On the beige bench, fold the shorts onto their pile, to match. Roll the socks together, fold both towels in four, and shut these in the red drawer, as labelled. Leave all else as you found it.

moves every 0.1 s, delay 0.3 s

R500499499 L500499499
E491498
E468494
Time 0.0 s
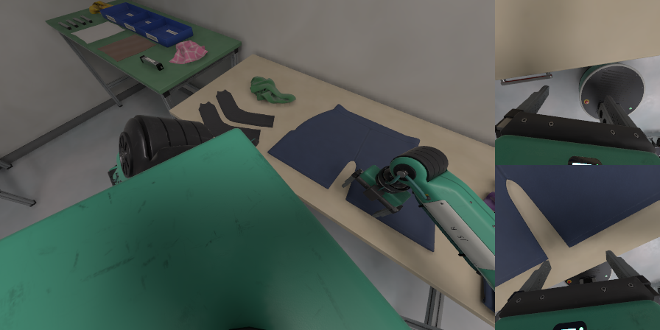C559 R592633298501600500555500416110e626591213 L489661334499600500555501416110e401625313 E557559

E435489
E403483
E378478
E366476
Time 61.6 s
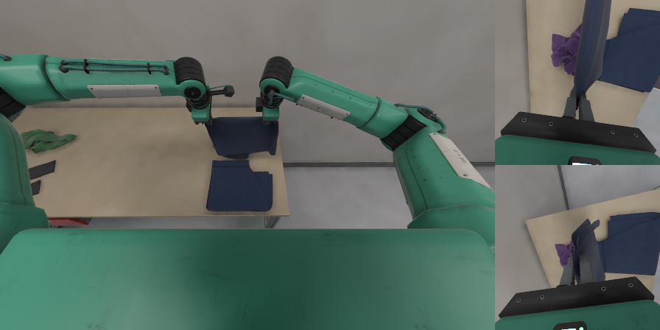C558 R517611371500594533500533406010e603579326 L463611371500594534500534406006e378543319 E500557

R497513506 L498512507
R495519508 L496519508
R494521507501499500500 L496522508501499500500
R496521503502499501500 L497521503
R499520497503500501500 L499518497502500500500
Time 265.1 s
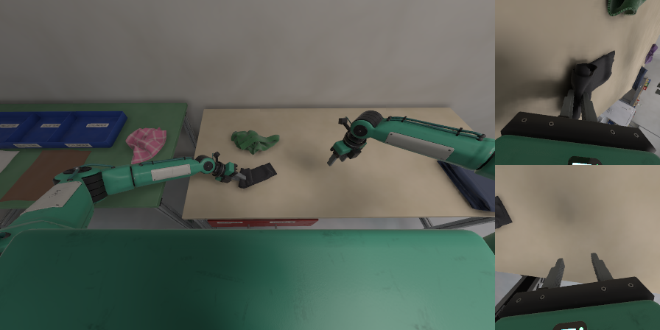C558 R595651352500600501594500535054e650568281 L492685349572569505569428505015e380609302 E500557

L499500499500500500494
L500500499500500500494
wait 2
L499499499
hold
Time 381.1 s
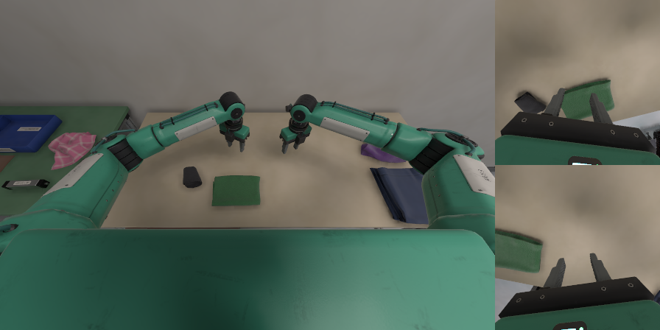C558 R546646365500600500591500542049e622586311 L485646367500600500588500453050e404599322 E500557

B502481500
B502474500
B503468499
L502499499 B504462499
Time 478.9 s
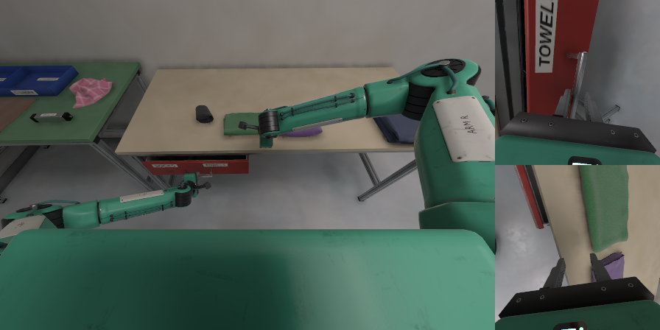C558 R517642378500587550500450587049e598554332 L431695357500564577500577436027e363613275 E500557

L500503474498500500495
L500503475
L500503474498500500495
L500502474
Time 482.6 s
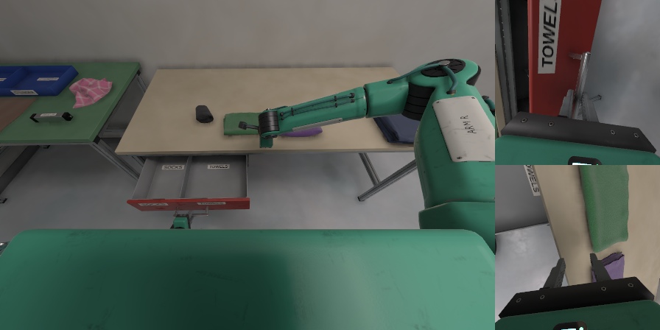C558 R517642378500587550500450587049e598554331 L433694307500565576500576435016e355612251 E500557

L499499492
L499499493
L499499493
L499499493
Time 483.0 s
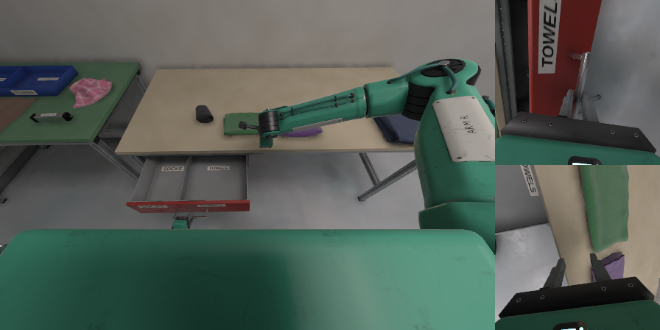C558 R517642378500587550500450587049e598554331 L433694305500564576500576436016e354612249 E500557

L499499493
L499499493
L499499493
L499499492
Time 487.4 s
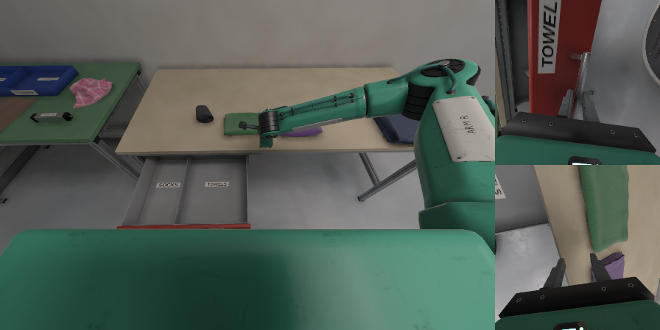C558 R517642378500587550500450587049e598554332 L433694280500565576500576435029e354612239 E500557

hold
L500492489500500500483
L500484480
L497475481501500500509
L493467489502500500519
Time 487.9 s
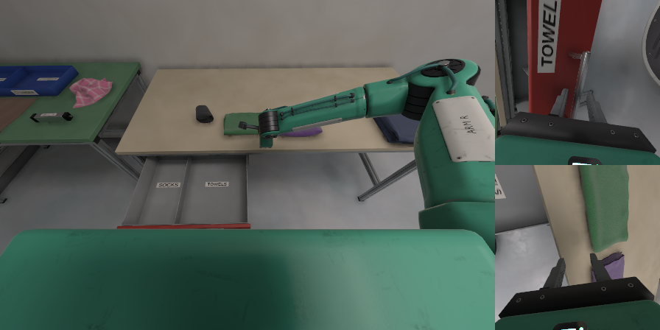C558 R517642378500587550500450587049e598554332 L433694279499565576500576435036e354612239 E500557

L483462498504500500500
L473460506505500500500
L471462512505500500500
L475467515504500500506
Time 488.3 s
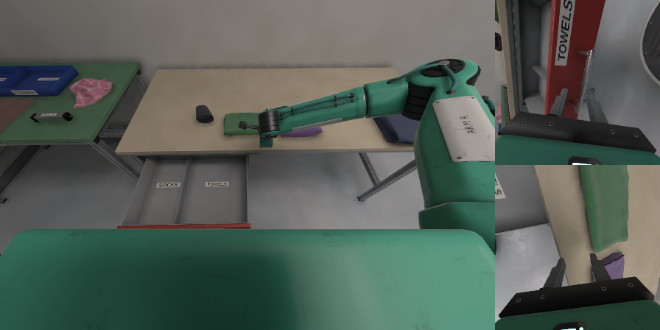C558 R517642379500587550500450587049e598554332 L431682273500563577501577437039e350606236 E500557

L484474521501500500500
L492481528498501500504
L496485537496501500500
L497487544495500500505
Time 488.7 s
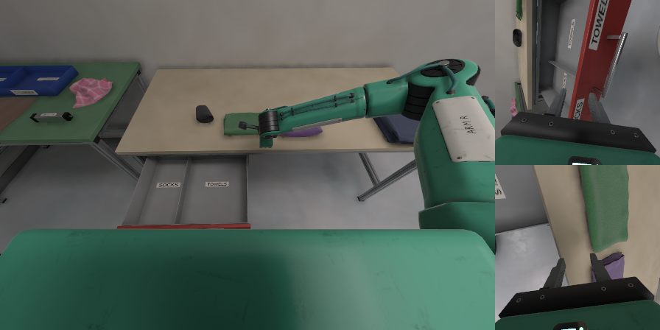C558 R517642379500587550500450587049e598554332 L419667279500559581500581441045e342588237 E500557

L498489548494500500500
L499489547495500500504
L500488543495497498500
L501488538494494496505e501501516
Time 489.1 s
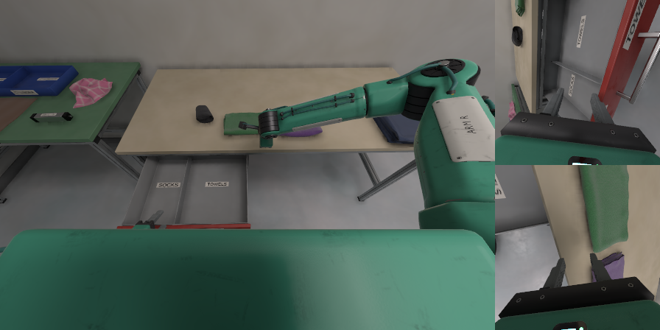C558 R517642378500587550500450587049e598554332 L417661297500565576500576435054e339578241 E500557

L502487535494492493500
L502487533495490492505
L503486532494489492500
L504485532494488491504
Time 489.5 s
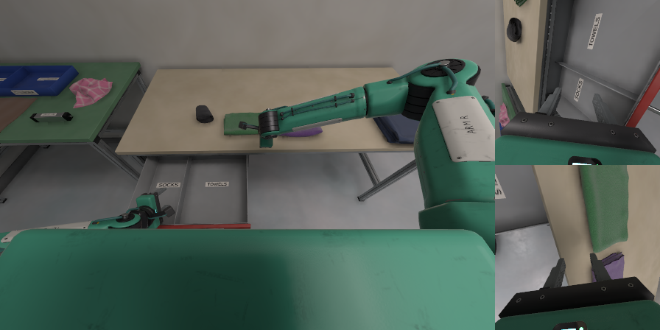C558 R517642378500587550500450587049e598554332 L417656316499571570508570429063e339577247 E500557

L506486531494488491500
L506487530494489492505
L506487530495489492500
L507487530495488491505
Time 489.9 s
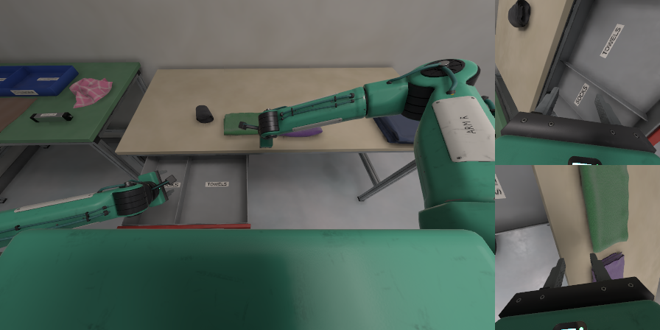C558 R517642378500587550500450587049e598554332 L418651330497577563530561427072e341580254 E500557

L508488530494488491500
L508490529494489492504
L508492529495489492500
L508494531495489492504
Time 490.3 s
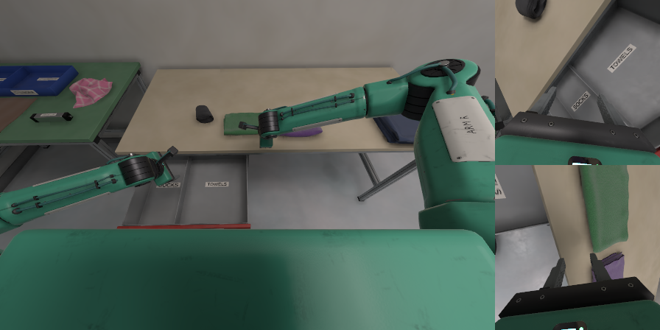C558 R517642378500587550500450587049e598554331 L420645344497583556551549429082e344586263 E500557

L507496531495488492500
L507497531497487493500e517511526
L507497532498486494500
L507497532499485495505
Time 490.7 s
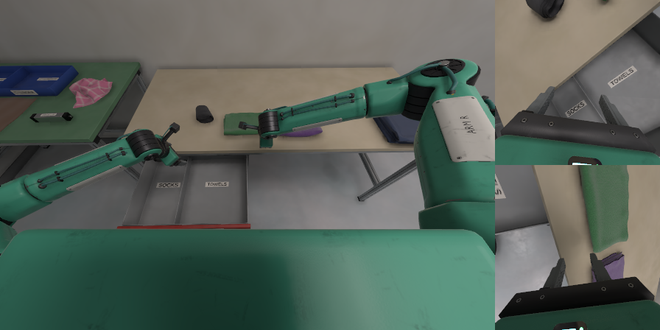C558 R517642378500587550500450587049e598554331 L423643358499588548568536436090e350592273 E500557

L508498531499485496500
L508498531499486496500
L508498531499486496500
L509497532500485495504
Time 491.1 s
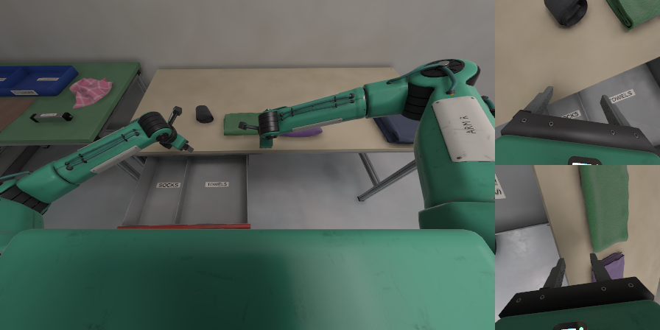C558 R517643378500587550500450587049e598554331 L426642372497589545584527452095e358597284 E500557

L509498531500485495500
L510498532499485496503
L510498532499485496500
L510498531500486495500
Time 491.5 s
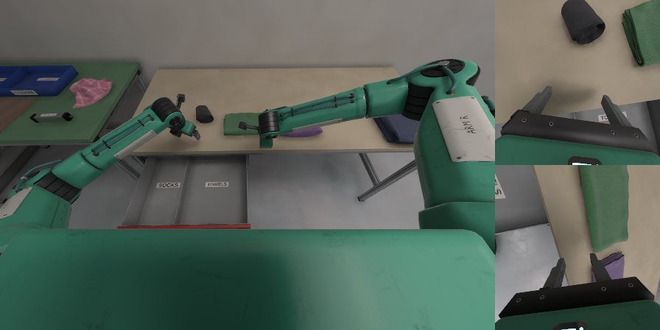C558 R517643378500587550500450587049e598554331 L429642387494591542594519472099e368602295 E500557

L510498531499486495500
L510498531499485495505e531497526
L511498532500485496500e532495525
L512498532500485496500e534494524
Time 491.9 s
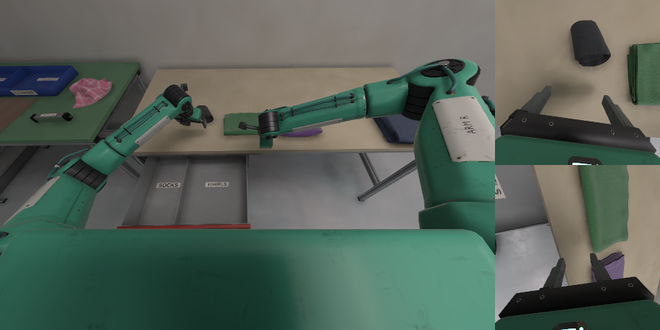C558 R517643378500587550500450587049e598554331 L433642401492592539599512493102e381604305 E500557

L512498531499486495500
L511498530499486495503
L509498523500489496500
L507498515500492498500
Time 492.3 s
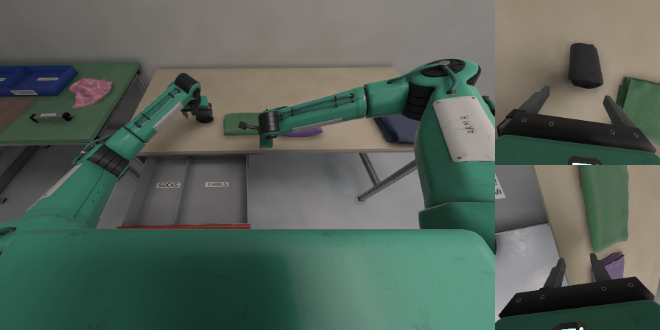C558 R517642378500587550500450587049e598554331 L437642413490593535599506513107e394602316 E500557

L503499507
L501498502501499500500
L499499499
hold
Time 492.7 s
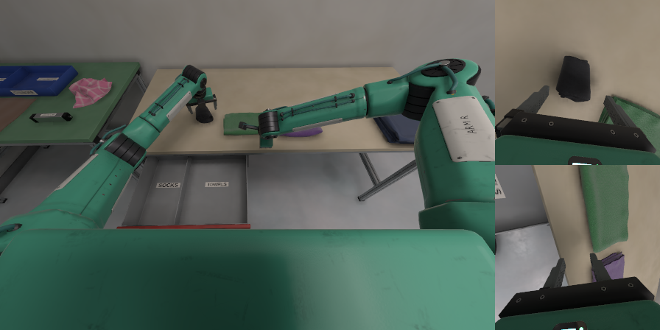C558 R517643378500587550500450587049e598554331 L442642425489594531595501531110e407599323 E500557

hold
hold
L498502501
L495506503
L493510505
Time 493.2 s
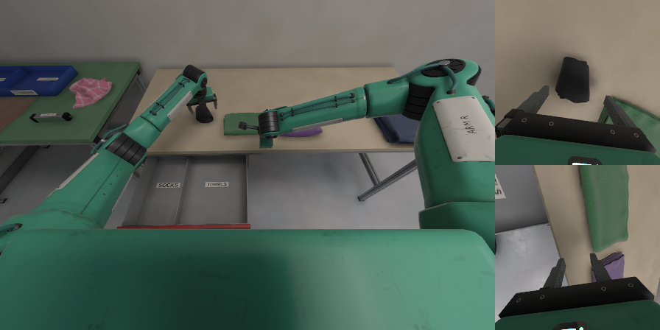C558 R517642378500587550500450587049e598554331 L442642425489594532595500531110e407599324 E500557

L493513507
L494515507
L496515507
L497515506
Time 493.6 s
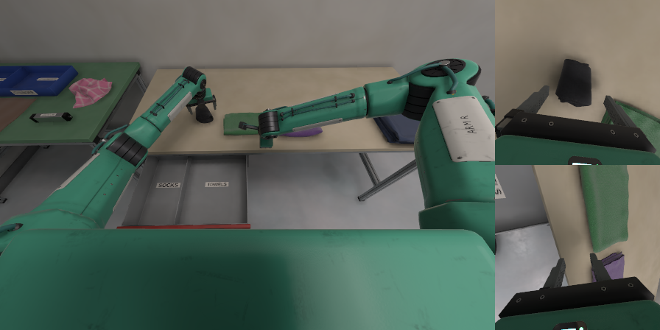C558 R517642378500587550500450587049e598554331 L440645427489594532595500531110e408599324 E500557

L497515505
L499512504
L500508502
L500503500
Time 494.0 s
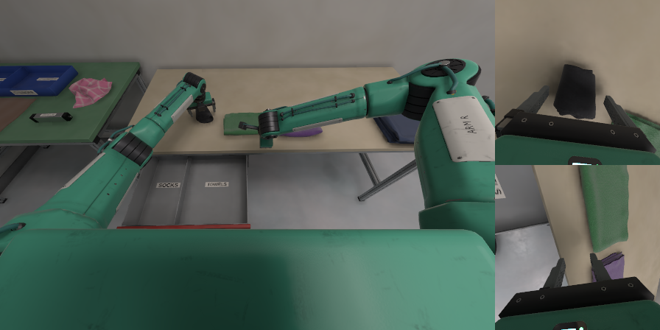C558 R517642378500587550500450587049e598554331 L437652430489594532595500531110e412599325 E500557

hold
hold
hold
hold
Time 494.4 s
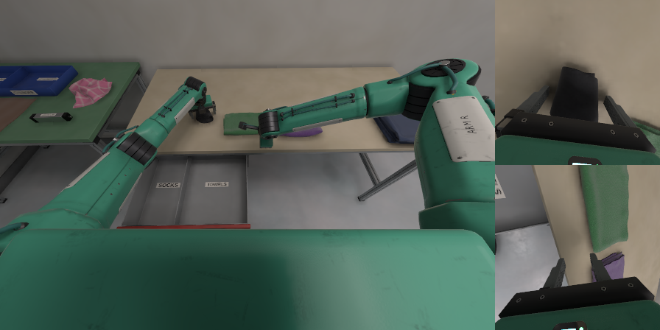C558 R517642378500587550500450587049e598554331 L437657432489594532595500531110e414600325 E500557

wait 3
L499498499500500499497
L499498499500500499496
L500499498
L501499498500500500497
hold
L500498499501500500497
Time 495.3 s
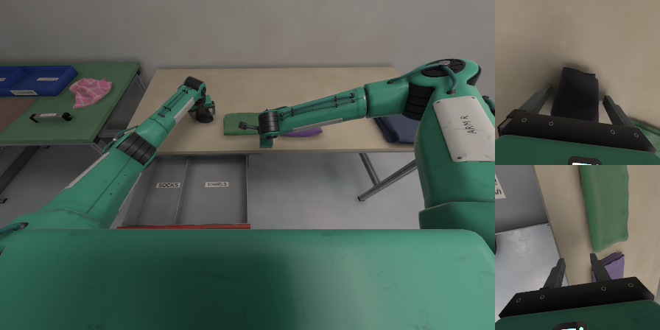C558 R517642378500587550500450587049e598554331 L437657432490594532595500531106e414600325 E500557

hold
L500499499500500500497
L500499499
L500499499500500500497
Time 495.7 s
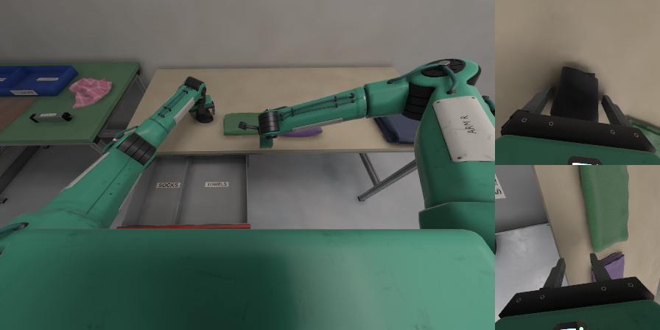C558 R517642378500587550500450587049e598554331 L437657432490594532595500531099e414600325 E500557

hold
L500498498500500500497
hold
L500499499500500500497
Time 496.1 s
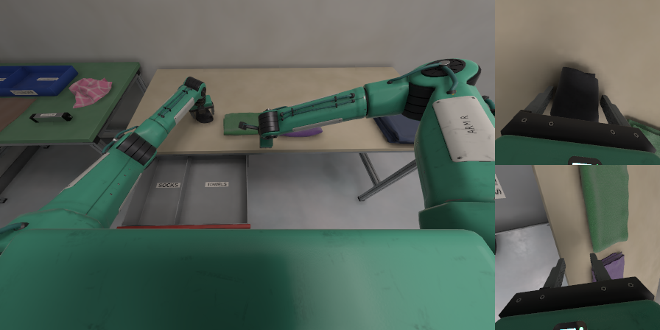C558 R517642378500587550500450587049e598554331 L437657432490594532595500531094e414600325 E500557

L500499499
L500498499500500500497
hold
L500499498500500500497
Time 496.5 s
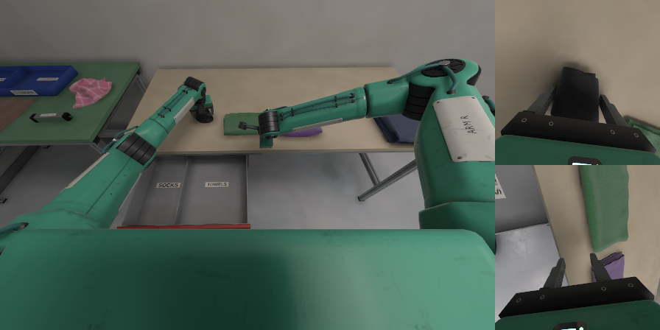C558 R517642378500587550500450587049e598554331 L437657432490594532595500531088e414600325 E500557

L501499498
L500499498500500500497
hold
L500499499501500500497
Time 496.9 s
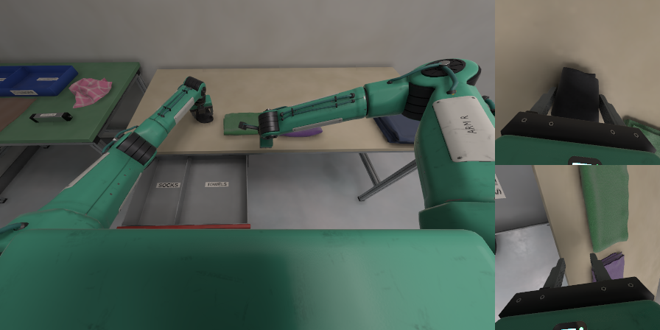C558 R517642378500587550500450587049e598554331 L437657432490594532595500531082e414600325 E500557

hold
hold
L500498499500500500497
hold
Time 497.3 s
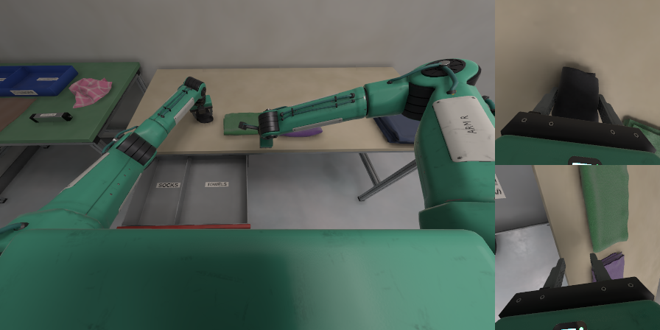C558 R517642378500587550500450587049e598554331 L437657432490594532595499531076e414600325 E500557

L500498499500500500497
hold
L500499498500500500497
hold
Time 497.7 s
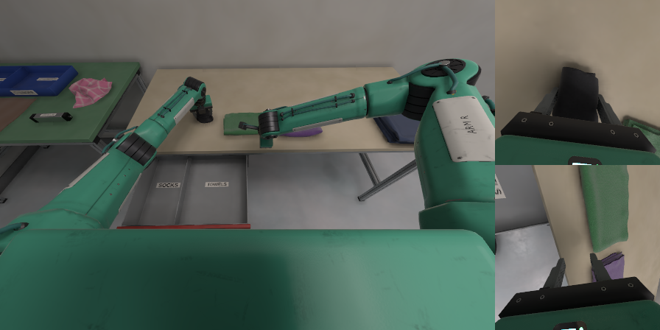C558 R517642378500587550500450587049e598554331 L437657432490594533595499531073e414600325 E500557

L500499499500500500497
hold
hold
hold
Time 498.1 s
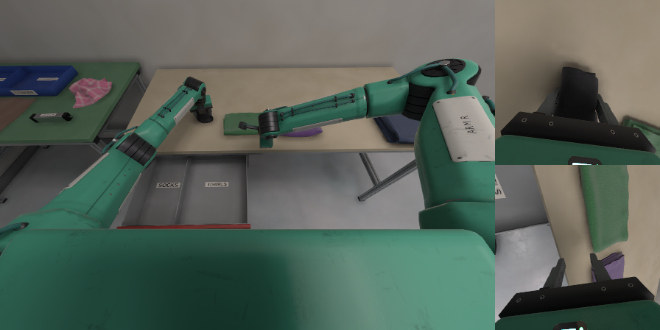C558 R517642378500587550500450587049e598554331 L437657431490594532595500531067e414600325 E500557

L500498498500500500497
L500499498500500500496
hold
L500499499500500500497
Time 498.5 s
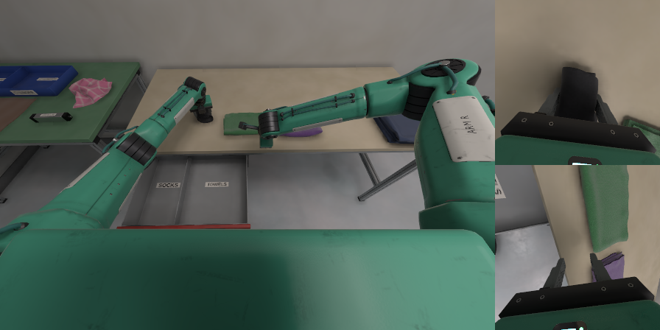C558 R517642378500587550500450587049e598554331 L437657432490594532595500531061e414600325 E500557

hold
L501498499500500500497
hold
L500499498500500500497
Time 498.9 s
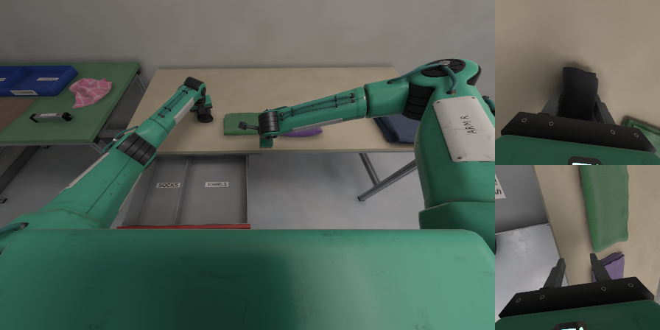C558 R517642378500587550500450587049e598554331 L437657432490594532595500531057e414600325 E500557

hold
L500499499500500500497
hold
hold
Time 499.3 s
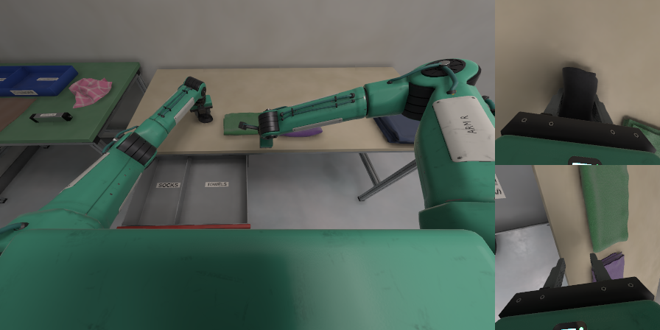C558 R517642378500587550500450587049e598554331 L437657431490594532595500531051e414600325 E500557

L500499498501500500497
hold
L500499499500500500497
L500498499
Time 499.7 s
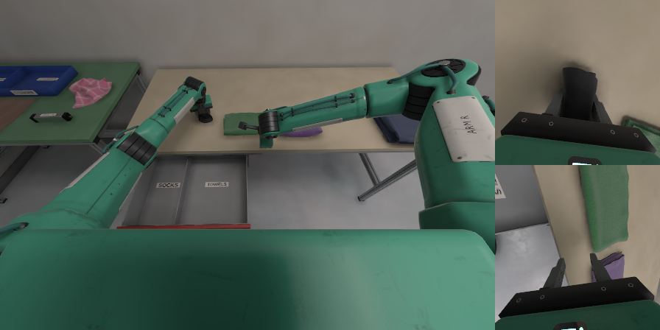C558 R517642378500587550500450587049e598554331 L437657432490594532595500531046e414600325 E500557

L500498499500500500497
hold
L500499498500500500497
hold
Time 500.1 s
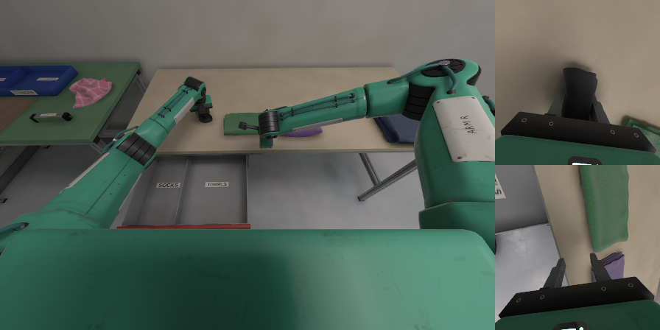C558 R517642378500587550500450587049e598554331 L437657432490594532595500531040e414600325 E500557

hold
L500499499500500500497
hold
L500499499500500500497
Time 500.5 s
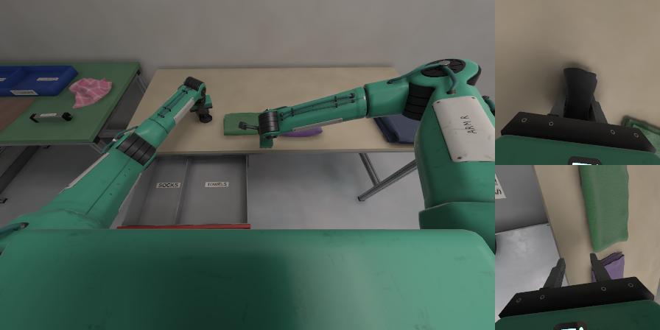C558 R517642378500587550500450587049e598554331 L437657431490594532595500531038e414600325 E500557

hold
L500499499500500500497
hold
L501499498500500500497
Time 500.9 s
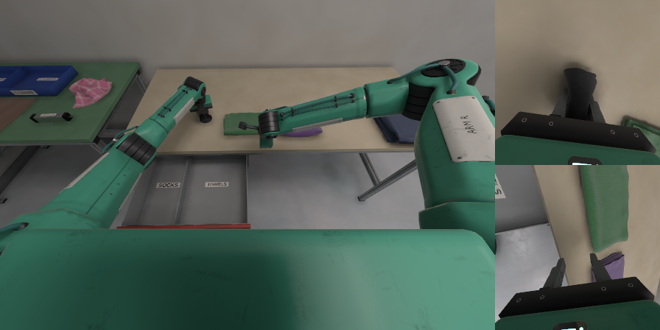C558 R517642378500587550500450587049e598554331 L437657432490594532595500531033e414600325 E500557

hold
hold
hold
hold
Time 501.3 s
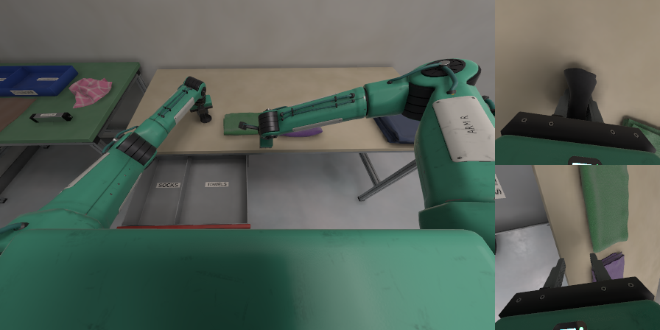C558 R517642378500587550500450587049e598554331 L437657431490594532595500531028e414600325 E500557

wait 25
L500499499500500500497
hold
L500499498500500500497
L500499498
L500499499
hold
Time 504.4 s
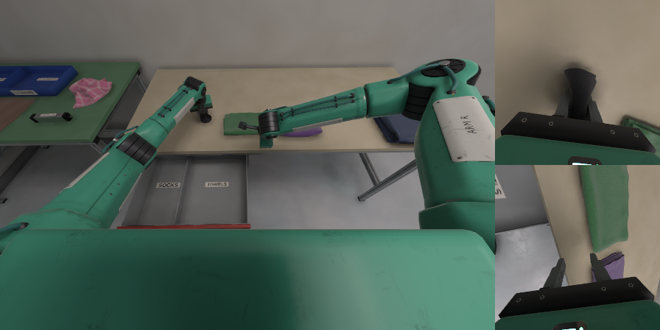C558 R517642378500587550500450587049e598554331 L437657432490594532595500531025e414600325 E500557

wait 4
L500498498
L500491498
L500483498
L500474496500500500497
L500472493
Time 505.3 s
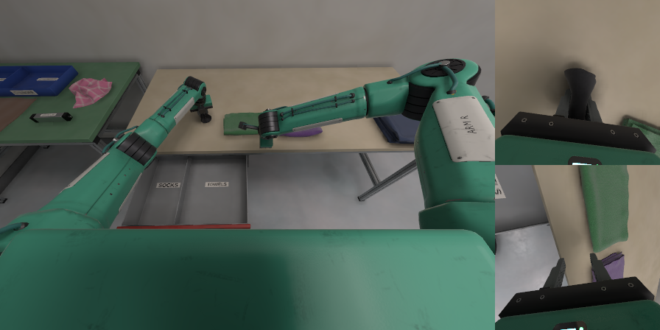C558 R517642378500587550500450587049e598554331 L437656431490594532595500531025e414600325 E500557

L500475491500503500500
L499481490500505500500
L498485486499507500500
L496487481499509500500
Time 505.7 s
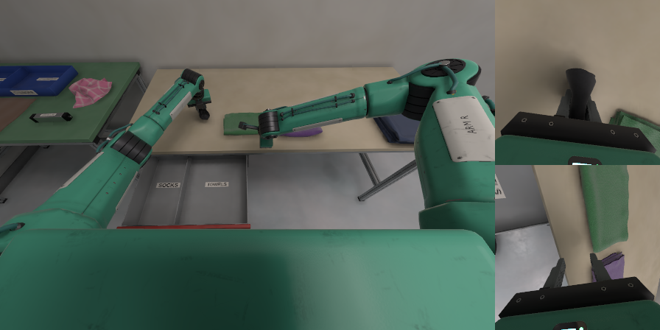C558 R517642378500587550500450587049e598554331 L437647430490594532595500531023e410598325 E500557

L494489476499510500500
L492490471499511500500
L491492468499510500500e472505483
L490494466499510500500e471504481
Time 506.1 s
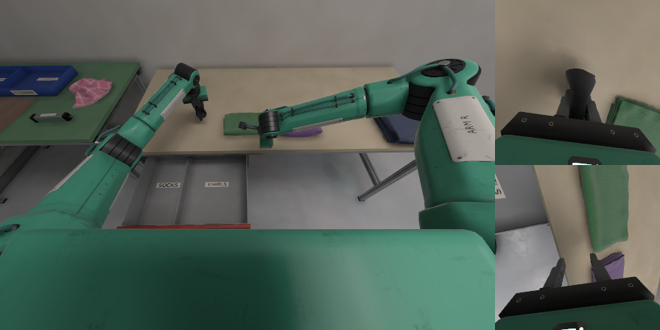C558 R517642378500587550500450587049e598554331 L436640424493594532598500521023e403599322 E500557

L492497471499508499500e477504484
L494499478499505499500
L497499488499503500500
hold
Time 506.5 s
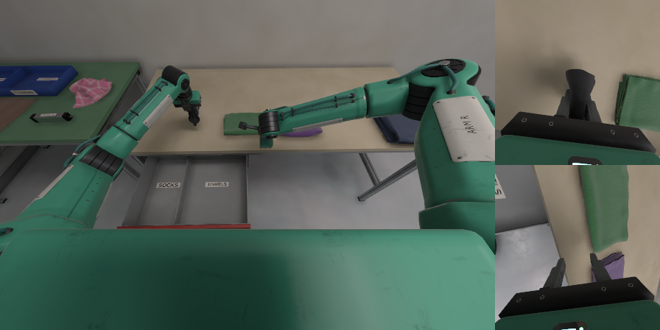C558 R517642378500587550500450587049e598554331 L432637411498595532600501505023e389602313 E500557

hold
hold
hold
hold
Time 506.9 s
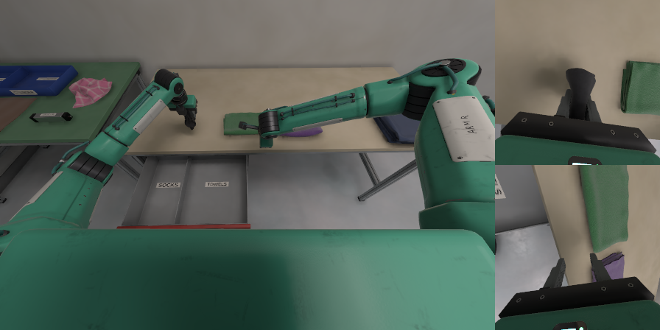C558 R517642378500587550500450587049e598554331 L430636406500595531600500500023e385602310 E500557

hold
hold
hold
hold
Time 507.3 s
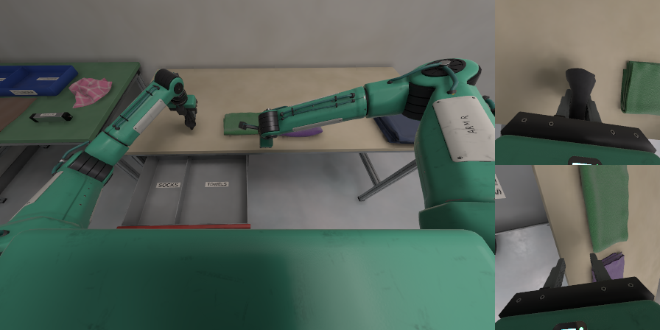C558 R517642378500587550500450587049e598554331 L430636406500595531600500500023e385602310 E500557

hold
hold
hold
hold
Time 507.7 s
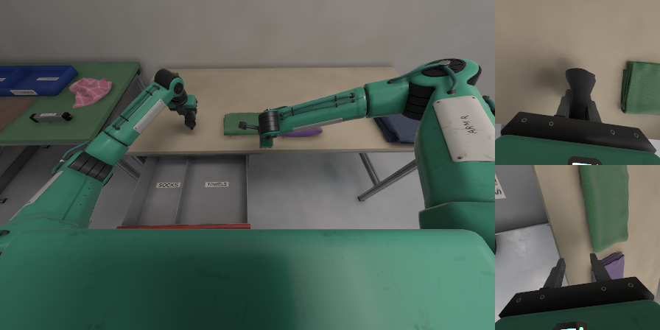C558 R517642378500587550500450587049e598554331 L430636406500595531600500500023e385602310 E500557

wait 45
L496499490500504500500
L490499480499508500500
L485499470499512501500
L482500464498515501500
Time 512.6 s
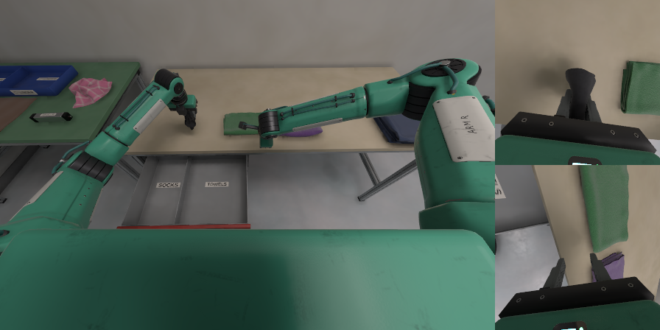C558 R517642378500587550500450587049e598554331 L430636405500595531600500499023e385602310 E500557

L481501462498517501500
L482502462498517501500
L483502463497516501500
L483502465497516501500
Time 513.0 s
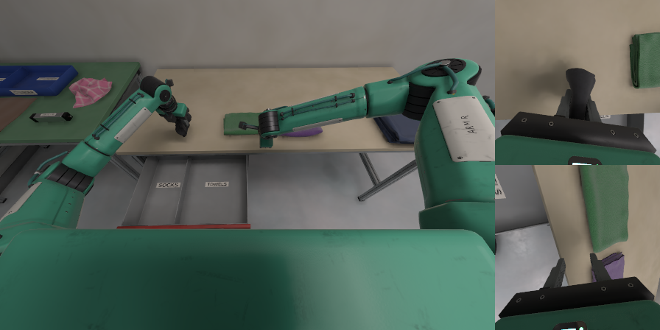C558 R517642378500587550500450587049e598554331 L423637392505596528598501480023e374603301 E500557

L483503466498517501500
L484503466498517500500
L486502468497516500500
L487503470497516501500
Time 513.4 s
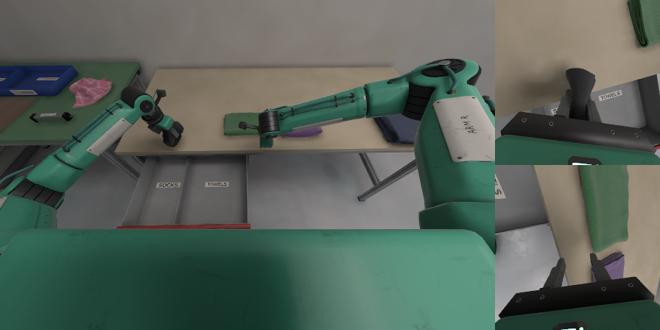C558 R517642378500587550500450587049e598554331 L415638377509597524590502457023e362600288 E500557

L488504471498517501500
L487504472498517502500
L488505473499516502500
L489507473499516502500
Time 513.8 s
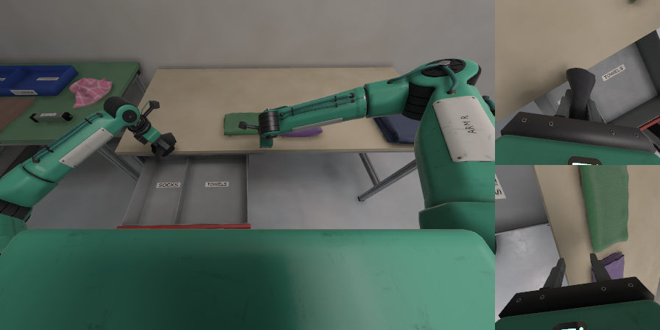C558 R517642378500587550500450587049e599554331 L409640363514598517576501435023e353595277 E500557

L488508474499516503500
L489509475499517503500
L489511476498517502500
L490512478499516502500
